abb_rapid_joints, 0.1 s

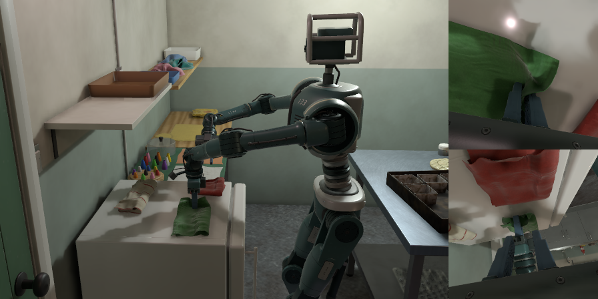R joints 64 55 -77 87 -55 60 -76, 486 -175 128, 0 77 -64, -100 0 0, 28. L joints 81 6 -111 63 92 -66 64, 515 15 13, 0 0 -100, 9 -100 0, 7. Torso joints 469. Base. Camera 291 1581 773, 7 -95 -32, -100 -7 0
T_ROB_R: MoveAbsJ [63.9,55.1,-76.7,87.2,-55.3,60.4,-76.1], vmax, fine, tool0;
T_ROB_R: g_MoveTo 28.1;
T_ROB_L: MoveAbsJ [81.4,5.7,-111.4,63.3,92.4,-66.1,64.1], vmax, fine, tool0;
T_ROB_L: g_MoveTo 7.3;
Set_torso [469.1];
Set_base [0.0,0.0,0.0];

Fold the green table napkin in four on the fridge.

T_ROB_R: MoveAbsJ [63.9,55.0,-76.8,87.1,-55.3,60.5,-76.1], vmax, fine, tool0;
T_ROB_L: MoveAbsJ [81.2,6.1,-111.7,63.8,91.9,-65.7,64.3], vmax, fine, tool0;
T_ROB_L: g_MoveTo 6.3;
